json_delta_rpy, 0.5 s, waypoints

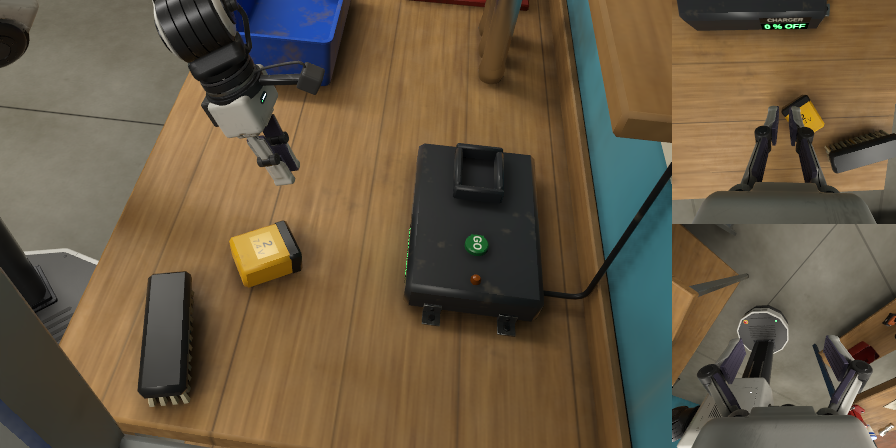R 564 -247 298, 0 0 -100, 0 -100 0, 96. L 542 472 153, 30 25 -92, 66 -75 1, 13. Camera 1017 198 726, -50 37 -78, 59 81 1

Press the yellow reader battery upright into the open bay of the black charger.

{"right": {"position": {"x": 0.3, "y": -0.4, "z": -0.2}, "rotation": {"roll": 0.1, "pitch": -0.1, "yaw": 0.0}}, "left": {"position": {"x": 18.6, "y": 12.8, "z": -46.3}, "rotation": {"roll": -25.7, "pitch": 19.3, "yaw": 10.2}, "grip": 0.99}}
